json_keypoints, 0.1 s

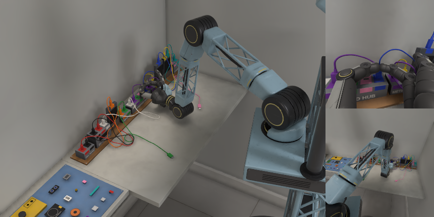R 770 -453 909, 87 -49 4, -49 -87 4, 0, tips 0 -11 160, 30 98 175, 0 8 162, -30 97 175. Base. Camera 122 1434 2290, 22 -76 -61, -96 -27 -2
{"arm": {"points": [664.9, -394.8, 903.7, 774.4, -444.6, 908.4, 764.6, -462.0, 909.3], "thumb": [0.0, -10.5, 159.8], "index": [30.3, 97.6, 175.3], "middle": [0.0, 7.6, 162.3], "ring": [-30.3, 97.0, 175.3]}, "base": [0.0, 0.0, 0.000]}

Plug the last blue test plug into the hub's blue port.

{"arm": {"points": [661.9, -393.1, 896.1, 771.5, -442.9, 898.6, 761.7, -460.3, 899.5], "thumb": [0.0, 11.8, 142.2], "index": [30.3, 95.8, 176.0], "middle": [0.0, -28.5, 131.3], "ring": [-30.3, 95.6, 176.1]}}
